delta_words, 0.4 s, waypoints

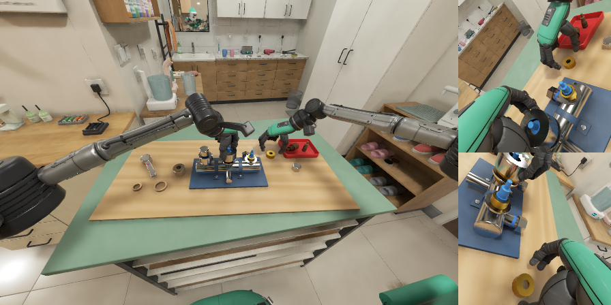R 188 415 488, 0 100 1, -94 0 34, 55, tips 15 12 124, 24 82 125, 6 82 125, -10 41 66, -21 39 59. L 2 349 392, 1 100 0, -42 0 -91, 49, tips 15 -16 124, 24 -80 125, 6 -79 125, -10 -43 55, -22 -42 51. Base. Head -11 36. Camera 1333, 1 67 75, 100 -2 0

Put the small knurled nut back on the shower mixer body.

R right 0t500500500i501500500r500500499l499500500 L down 10 close 15t501483497i498510499m500508498r500501500l501501501
